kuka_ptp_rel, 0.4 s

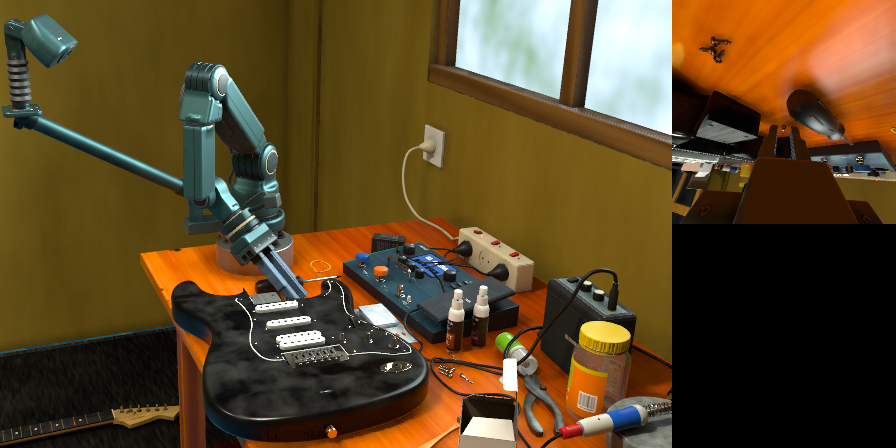R joints 49 36 142 85 45 2, 206 8 736, 50 50 -71, -70 71 0, 18. Camera 1474 -485 1359, -86 38 -34, 40 92 3

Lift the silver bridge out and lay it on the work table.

PTP_REL {A1 -5.13, A2 -19.64, A3 -1.06, A4 -16.24, A5 2.92, A6 25.65}
GRIP(28.3)
